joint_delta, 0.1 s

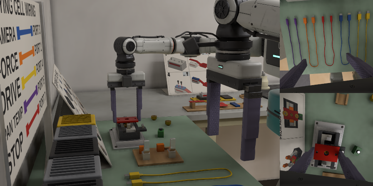R joints 87 40 -84 73 87 -93 118, 563 -280 80, 0 0 -100, -100 -9 0, 76. L joints 103 58 -84 120 -75 101 -107, 373 240 181, 0 0 -100, 17 -99 0, 128. Torso joints 330. Base. Camera 596 852 420, -7 -97 -21, -100 8 -2

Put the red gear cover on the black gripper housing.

R495500499500497505500489 B500500500
